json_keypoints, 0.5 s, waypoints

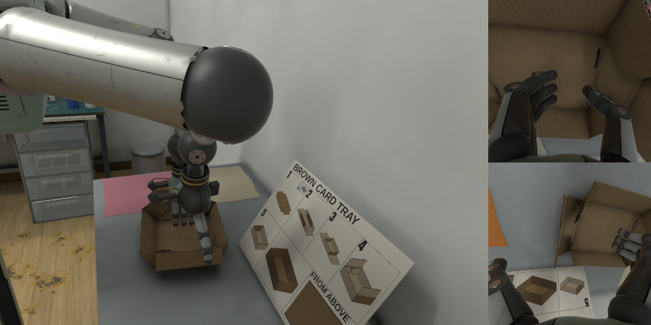R 382 -172 158, -1 14 -99, -7 99 14, 126, tips 0 -102 125, 23 102 129, 0 102 129, -23 101 129. L 418 32 49, 1 -1 -100, 19 98 -1, 39, tips 0 30 145, 23 -27 147, 0 -27 147, -23 -27 147. Base. Camera 202 -793 670, 39 80 -45, 91 -41 8
{"right": {"points": [384.0, -189.6, 276.4, 387.9, -244.5, 147.1, 377.1, -100.3, 168.2], "thumb": [0.0, -102.1, 125.1], "index": [23.0, 102.1, 128.7], "middle": [0.0, 102.0, 128.7], "ring": [-23.0, 101.0, 129.5]}, "left": {"points": [416.8, 33.0, 168.9, 423.3, 61.3, 48.8, 411.8, 3.1, 49.1], "thumb": [0.0, 29.9, 145.0], "index": [23.0, -27.5, 146.6], "middle": [0.0, -27.2, 146.7], "ring": [-23.0, -27.4, 146.8]}, "base": [0.0, 0.0, 0.000]}

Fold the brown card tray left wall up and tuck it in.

{"right": {"points": [390.2, -187.5, 278.0, 401.4, -239.4, 147.9, 369.8, -98.7, 171.0], "thumb": [0.0, -103.0, 125.0], "index": [23.0, 101.8, 128.6], "middle": [0.0, 101.4, 129.2], "ring": [-23.0, 102.0, 128.6]}, "left": {"points": [415.3, 33.8, 190.3, 421.5, 62.3, 70.2, 410.1, 4.0, 70.5], "thumb": [0.0, 29.8, 145.1], "index": [23.0, -27.7, 146.6], "middle": [0.0, -27.6, 146.7], "ring": [-23.0, -27.9, 146.9]}, "base": [-0.1, 0.0, 0.000]}
